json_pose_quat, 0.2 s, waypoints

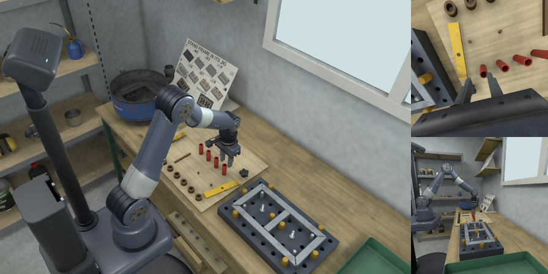R 534 39 106, -1 0 -100, 0 100 0, 35. Base. Camera -157 -660 1169, 46 56 -68, 78 -63 1
{"arm": {"position": [0.534, 0.039, 0.106], "rotation": [0.003, 0.001, -1.000, 0.002], "gripper": 0.035}, "base": [0.000, 0.000, 0.000]}

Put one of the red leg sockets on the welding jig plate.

{"arm": {"position": [0.536, 0.051, 0.101], "rotation": [0.002, 0.001, -1.000, -0.001]}}
